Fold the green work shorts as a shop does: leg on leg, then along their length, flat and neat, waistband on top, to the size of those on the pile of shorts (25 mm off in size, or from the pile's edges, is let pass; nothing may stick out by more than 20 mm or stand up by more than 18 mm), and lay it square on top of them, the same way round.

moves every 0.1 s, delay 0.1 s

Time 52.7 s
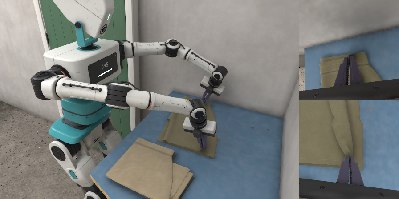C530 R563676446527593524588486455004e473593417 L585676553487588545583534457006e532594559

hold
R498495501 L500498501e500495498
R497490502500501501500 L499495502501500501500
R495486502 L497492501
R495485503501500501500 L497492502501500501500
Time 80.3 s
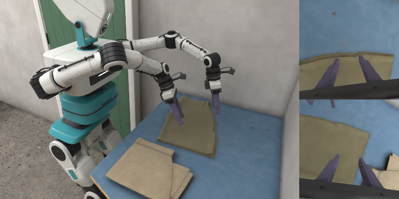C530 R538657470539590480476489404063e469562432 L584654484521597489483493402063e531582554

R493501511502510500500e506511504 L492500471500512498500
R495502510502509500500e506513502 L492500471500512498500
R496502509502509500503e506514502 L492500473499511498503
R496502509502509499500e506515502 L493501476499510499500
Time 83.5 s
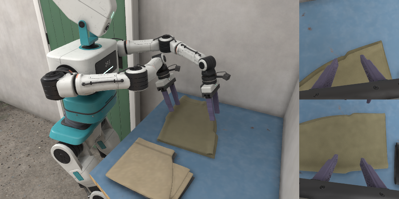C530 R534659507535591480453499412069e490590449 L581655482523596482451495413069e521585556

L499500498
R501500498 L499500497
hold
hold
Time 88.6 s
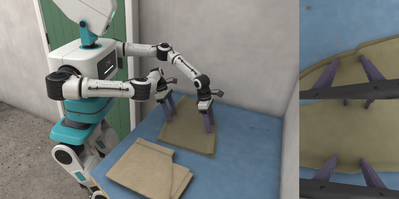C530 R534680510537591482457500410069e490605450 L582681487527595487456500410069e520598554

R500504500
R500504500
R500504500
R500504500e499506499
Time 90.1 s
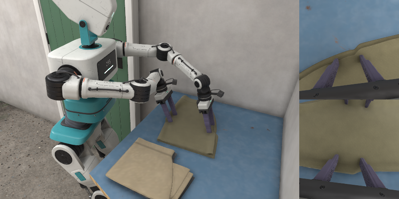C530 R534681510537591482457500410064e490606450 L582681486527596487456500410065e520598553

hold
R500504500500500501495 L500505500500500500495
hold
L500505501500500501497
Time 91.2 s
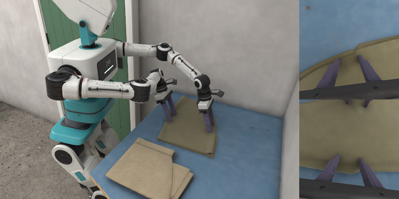C530 R534681510537591482457500410059e490606450 L582681486527595487457500410057e520598553

hold
hold
hold
L500506501500500501497
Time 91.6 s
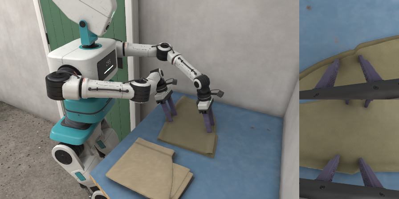C530 R534681510537591482457500410059e490606450 L582681486527595487457500410060e520598553

hold
hold
L500505501500500500496
hold
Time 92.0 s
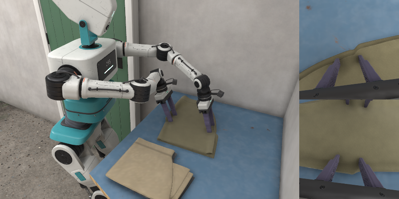C530 R534681510537591482457500410059e490606450 L582681486527595487457500410056e520598553

L500505501501500501503
hold
hold
L500505501500500500500
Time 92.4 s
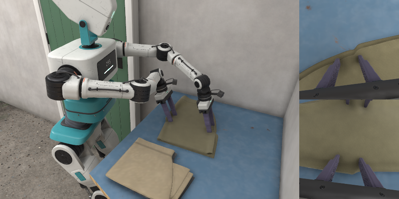C530 R534681510537591482457500410059e490606450 L582681486527596488457500410056e520598553

hold
hold
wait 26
R500504499500500501495 L500505501500500501495
hold
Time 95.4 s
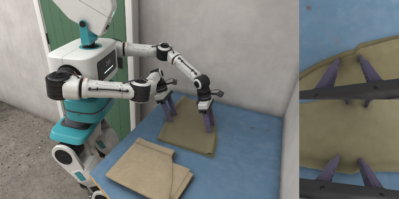C530 R534681510537591482457500410059e490606450 L582681486527595487456500410059e520598553

hold
R500504500500500500497
hold
hold
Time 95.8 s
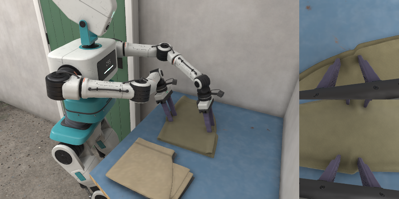C530 R534681510538591482457500410052e490606450 L582681486527596487456500410055e520598553

R500504499500500501497 L500505500500500500495
hold
L499505501500500500497
R500504500500500501497
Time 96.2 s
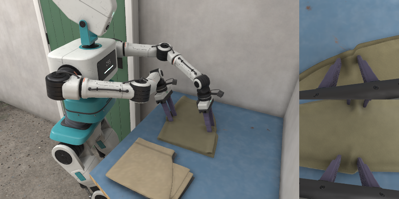C530 R534681510537591482457500410050e490606450 L582681486527595487456500410047e520598554

hold
L500506501501500501500
R500504499500500501497 L500506501501500501497
hold
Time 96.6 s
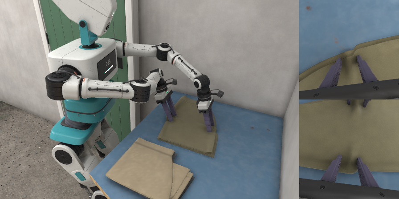C530 R534681510537591482457500410044e490606450 L582681486527595487456500410045e520598553

R500504500500500501495 L500505501500500501495
hold
R500504499500500500497 L500505501500500500497
R500504499500500500495 L500505501500500500495
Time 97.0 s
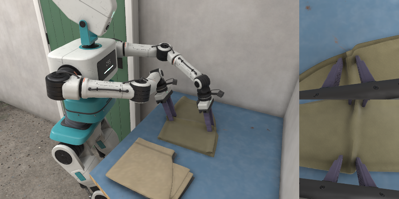C530 R534681510537591482457500410037e490606450 L582681486527595487456500410037e520598553

hold
R500504500500500501497 L500506501501500501497
hold
hold
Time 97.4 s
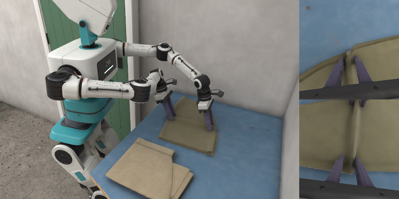C530 R534681510537591482457500410033e490606450 L582681486527596487456500410033e520598553

R500504500500500501496 L500505501500500500497
hold
L500505501500499500497
R500504499500500501495 L500505501500499501495
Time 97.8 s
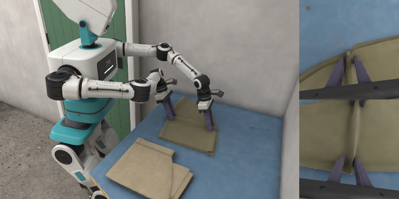C530 R534681510537591482457500410029e490606450 L582681486527595487457500410028e520598553

hold
L500506501501500500497
hold
R500504499500500500495 L500505501500500501496
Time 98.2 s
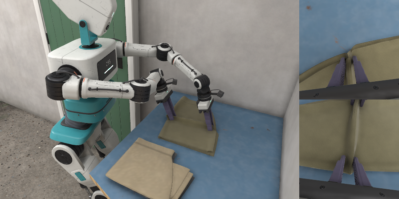C530 R534681510537591482457500410025e490606450 L582681486527595487457500410023e520598553

hold
R500504500500500501497 L500506501
hold
R500505500500500501495 L500506501501500500495
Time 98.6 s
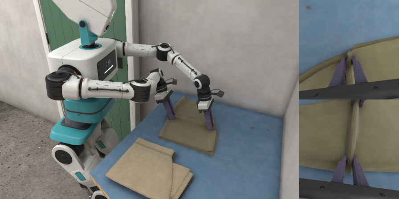C530 R534681510537591482457500410018e490606450 L582681486527596487457500410020e520598553

hold
R500505500501500501495 L500506501500500501495
hold
R500504500500500501497 L500506501500500500496
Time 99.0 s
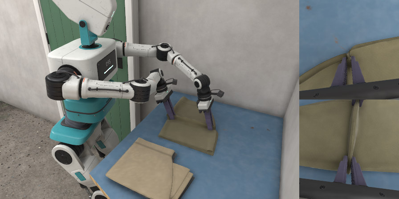C530 R534681510537591483457500410011e490606450 L582681486527596487457500410013e520598553

hold
R499505500500500501497 L500506501500500501497
L500506501501500501497
L500506500501500500497
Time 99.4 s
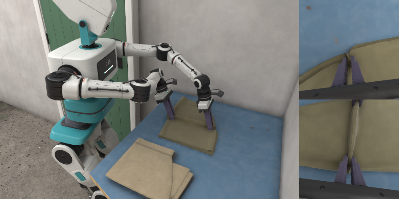C530 R534681510537591482457500410010e490606450 L582681486527596487457500410012e520598553

L500506501500500500505
hold
hold
hold
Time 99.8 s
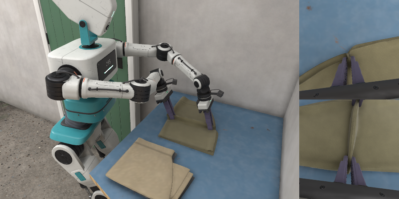C530 R534681510537591482457500410010e490606450 L582681487527595487457500410012e520598554

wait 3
R500501500 L500503500
R500498500 L500499500
R500495500 L500496500500500501500
R499492499500500500497 L500493500500500501505
R499490499500500500500 L500490499
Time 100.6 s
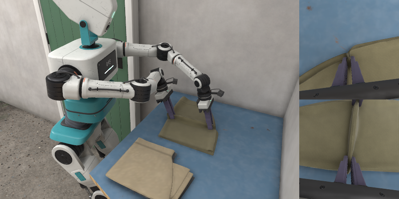C530 R534679510537591482457500410010e490605450 L582680487526596487457500410012e520597554

R500489499 L500489499
R500488500 L499489499
R499487500 L499488499
R499487499500500501500 L499486499
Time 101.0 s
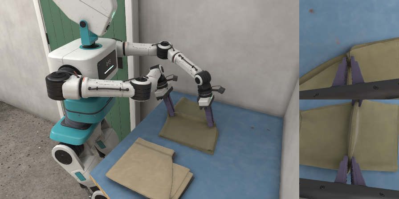C530 R533674509537591482457500410010e490602449 L581675486526596487457500410011e520595554

R499487498 L499486498
R498485497 L498486498
R497484497 L497485497e500489498
R496483497 L497483496
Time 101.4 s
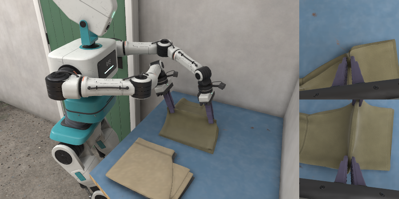C530 R533667508536592482457500410010e491599447 L581668485526596487457500410011e520591554

R496482496 L496482495
R495482494 L495481495
R494481494 L494481494
R493481493 L494480493
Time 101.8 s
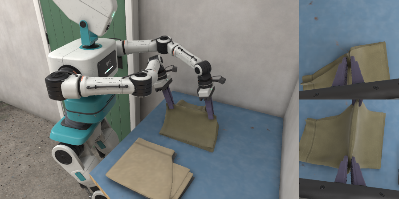C530 R531659506536592483457500410010e491595444 L579660483526596487457500410011e520586554

R492481493 L493480492
R492480492 L492480492
R491479492e499483491 L491480492
R491479490e498477490 L491480490
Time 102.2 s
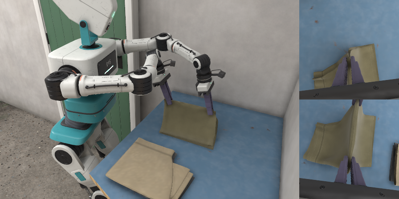C530 R527651503536592483457500410009e491589440 L575651480526596487457500410011e519582553

R490480490e498481491 L490480490
R490481490e497481491 L490481490
R490482491e495476490 L490481490
R490482490e495479490 L490482490
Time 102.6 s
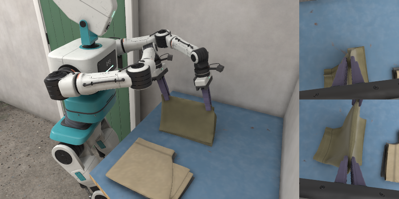C530 R523642499536592483457500410009e489579435 L571642475526596488457500410011e518577550

R490482490e494480489 L490482490
R490483491e493479491 L491483491
R491484492e494483492 L492484492
R492485492 L492485491
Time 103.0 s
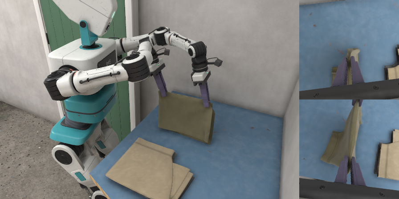C530 R519634494536592483457500410009e487571431 L567635471526596488457500410011e517573547

R492486492 L492487492
R493487492e494486493 L493487493e496491494
R493488494e491481494 L493488493e496491493
R493489494e493485495 L494489494e497494494
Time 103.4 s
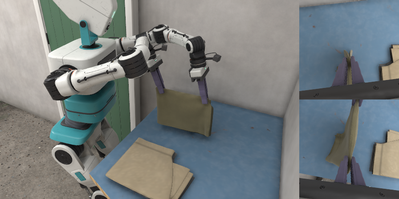C530 R516629491536592483457500410009e485567428 L564629468526596488457500410011e516571545

R494490494 L495490495e498495495
R495490495 L495490495e497494496
R495491496 L495491495
R495491496 L495492495
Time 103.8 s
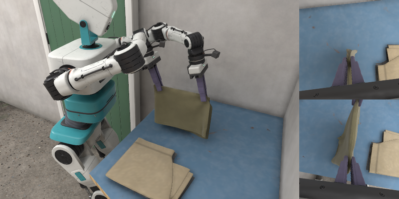C530 R513624489536592482457500410009e482562425 L561625466526596488457500410011e514568543

R496492496 L496493496
R496494496e496493497 L497493496
R497494497e494490497 L497494497
R498496498 L498496498
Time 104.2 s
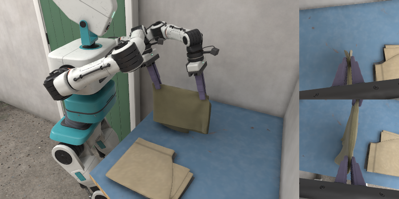C530 R511621487536592482457500410009e481560424 L560622464526596487457500410011e513566541

hold
hold
hold
hold
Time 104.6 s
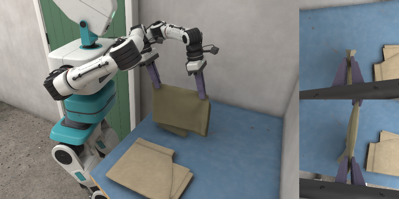C530 R511620486536592482457500410009e480559423 L559621463526596488457500410011e513566540

hold
hold
hold
hold
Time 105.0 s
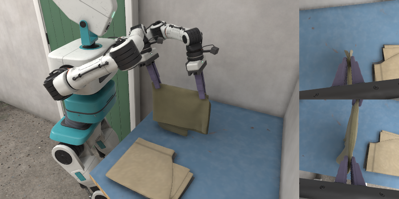C530 R511620486536592482457500410009e480559423 L559621463526596487457500410011e513566540

hold
hold
hold
hold
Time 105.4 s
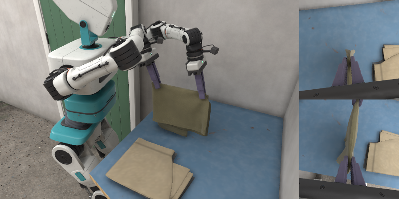C530 R511620486536592482457500410009e480559423 L559621463526596487457500410011e513566540

hold
hold
hold
hold
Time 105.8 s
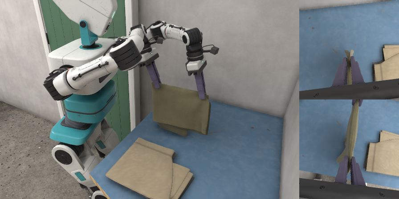C530 R511620486536592482457500410009e480559423 L559621463526596487457500410011e513566540

hold
hold
hold
hold
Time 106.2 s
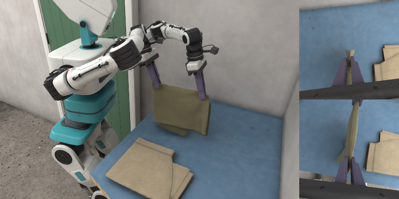C530 R511620486536592482457500410009e480559423 L559621463526596487457500410011e513566540

hold
hold
hold
hold
